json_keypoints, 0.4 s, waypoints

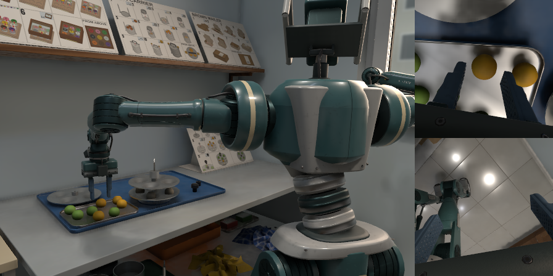R 269 -382 270, 0 0 -100, 0 -100 0, 110. L 398 582 51, 0 0 -100, 28 -96 0, 45. Base. Camera -722 510 419, 95 -26 -15, -26 -97 2
{"right": {"points": [269.2, -382.2, 390.4, 269.1, -317.2, 270.4, 269.1, -447.2, 270.4]}, "left": {"points": [397.1, 582.0, 170.7, 406.7, 551.0, 50.7, 388.4, 613.0, 50.6]}, "base": [0.0, 0.0, 0.000]}

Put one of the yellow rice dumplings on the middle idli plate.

{"right": {"points": [269.5, -382.0, 390.5, 269.4, -317.0, 270.5, 269.4, -447.0, 270.5]}, "left": {"points": [397.4, 581.6, 150.0, 404.6, 557.8, 30.0, 390.6, 605.4, 30.0]}}
